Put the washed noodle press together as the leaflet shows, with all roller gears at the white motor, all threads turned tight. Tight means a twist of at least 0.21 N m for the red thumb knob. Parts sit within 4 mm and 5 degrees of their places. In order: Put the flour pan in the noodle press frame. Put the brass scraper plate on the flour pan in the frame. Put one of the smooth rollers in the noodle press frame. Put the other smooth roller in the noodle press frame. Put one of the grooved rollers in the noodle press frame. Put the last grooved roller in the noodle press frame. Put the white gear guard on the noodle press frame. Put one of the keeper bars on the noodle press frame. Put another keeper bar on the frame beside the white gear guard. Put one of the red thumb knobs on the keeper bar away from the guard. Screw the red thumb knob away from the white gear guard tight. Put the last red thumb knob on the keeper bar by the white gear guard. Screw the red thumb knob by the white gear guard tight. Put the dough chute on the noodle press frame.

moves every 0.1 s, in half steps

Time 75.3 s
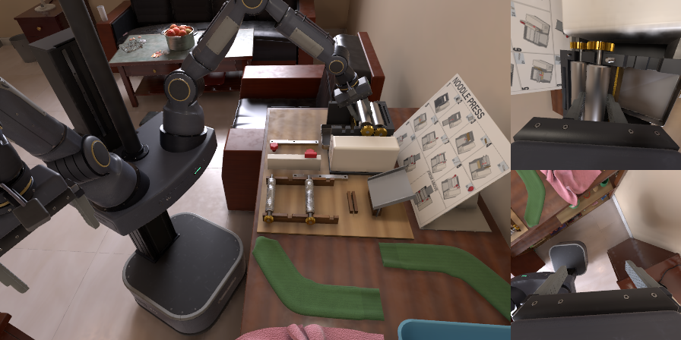C543 R422601313500600500448500415110e368548371 L586665480548587495413549509039e495568496

L496504500
L496504500
L496504500
L496506500
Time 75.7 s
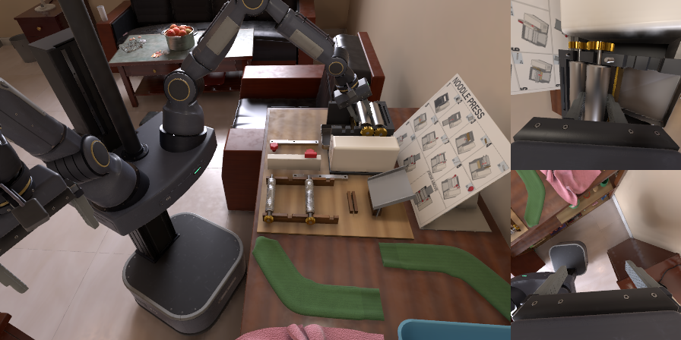C543 R422601313500600500448500415110e369548371 L586666480549587495413549509039e495568496

L496494500
hold
hold
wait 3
L498498500500500500510
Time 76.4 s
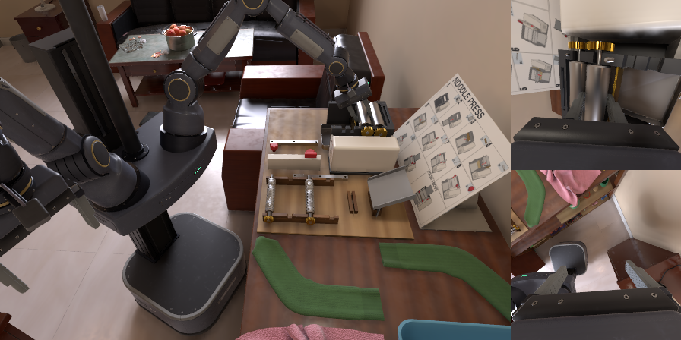C543 R422601313500600500448500415110e369548371 L586666480548587495413548509039e495568496

L498498500500500500505
hold
hold
hold
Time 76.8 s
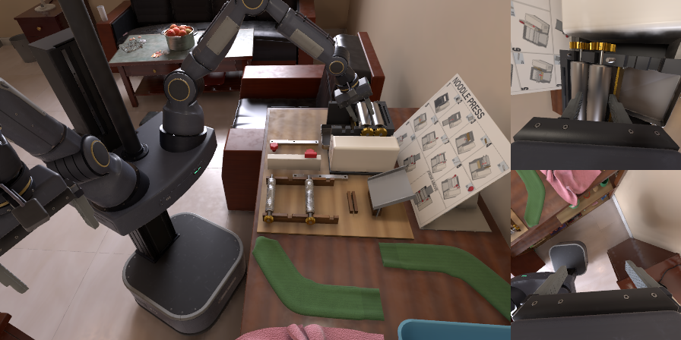C543 R422601313500600500448500415110e369548371 L586666480548587495413549509048e495568496

hold
hold
hold
L492488501
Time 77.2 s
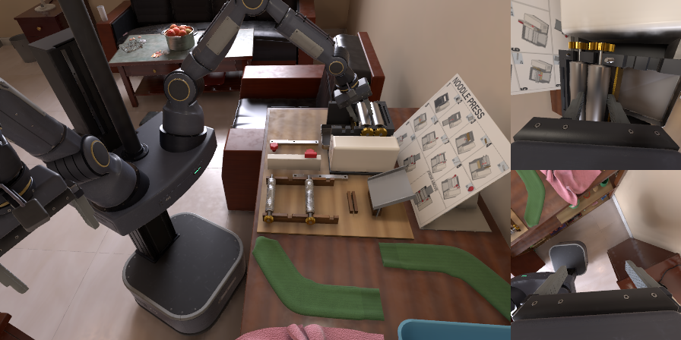C543 R422602313500600500448500415110e369548371 L586666480548587495413548509044e495568496

L478468500
L467454489
L459456469500500504500
L451466444501500508500
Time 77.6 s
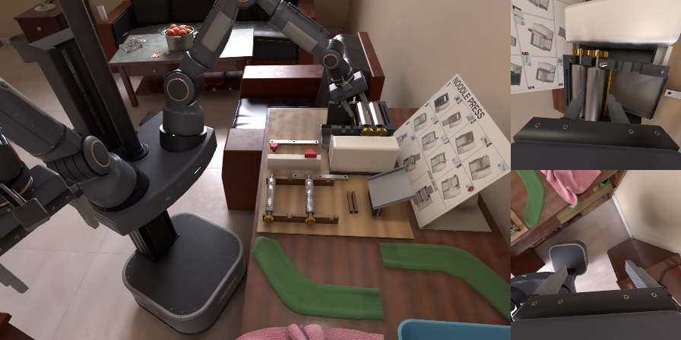C543 R421601313500600500448500415110e369548371 L580658477547588495413548509044e489562496

L441476423501500514500
L434486409502500518500
L432496408502500520500
L432510408502500520500
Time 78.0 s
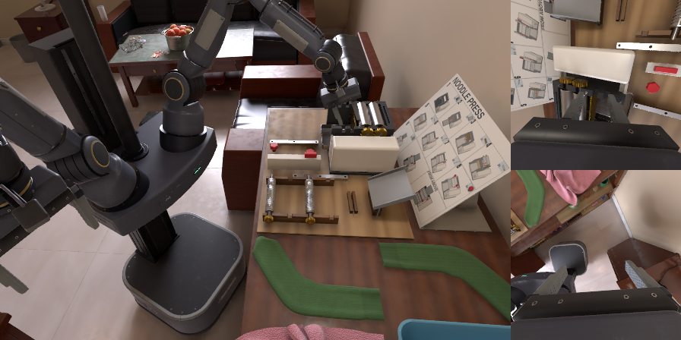C543 R422602313500600500448500415110e369548371 L566655459536593496407537510044e484558488

L434522409502500520500
L434532409502500522500
L434540411502500522500
L436542415502500522500
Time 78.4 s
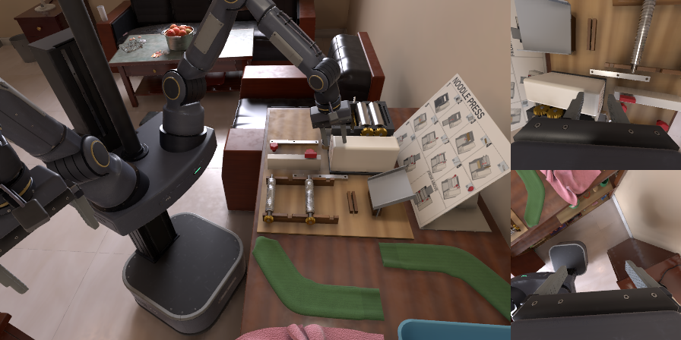C543 R422602313500600500448500415110e369548371 L552662439521598498403521510044e487560478

L436542415502500520500
L436540415502500520500
L436542413502500520500
L445540423501500516500
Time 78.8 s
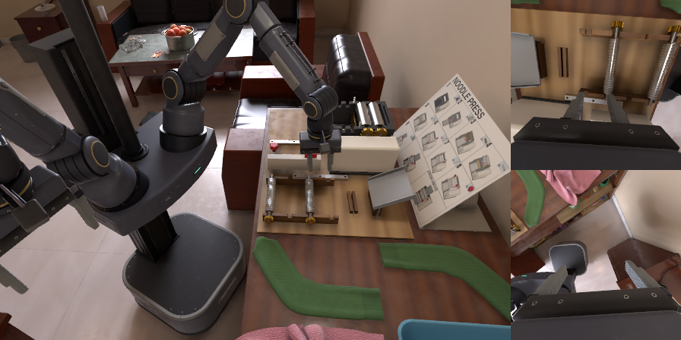C543 R422602313500600500448500415110e369548371 L538672420506600500401506510044e492566466

L454536438499500510500
L468536459499500506500
L484534483
L496524496500500502500
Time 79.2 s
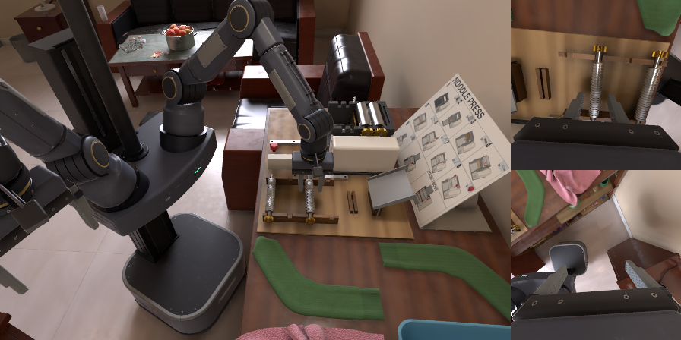C543 R421602313500600500448500415110e369548371 L531679410501600500401501510044e494570458

L498512502
hold
L500498502
hold
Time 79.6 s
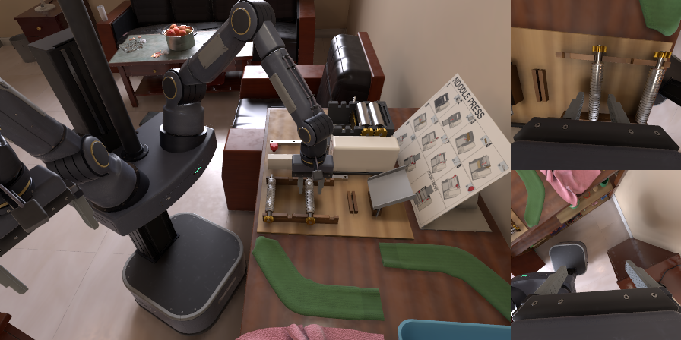C543 R421602313500600500448500415110e368548371 L531681410500600500401500510044e495571457

L500504502
L500514502
L500522502
L500526502
